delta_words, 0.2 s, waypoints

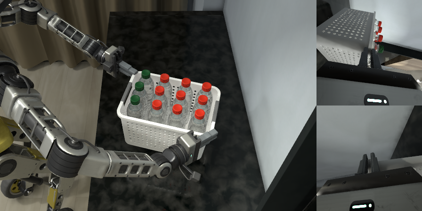R 180 907 615, 83 3 56, -3 100 -2, 10. L -86 904 884, 80 4 -60, 4 -100 -2, 10. Camera 1869, 0 78 63, 100 -1 0

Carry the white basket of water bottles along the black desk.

R right 4 up 17 away 102 tipaway 1 cw 2 tipright 2 close 10 L left 1 up 15 away 94 tipnear 1 cw 2 tipright 2 close 10
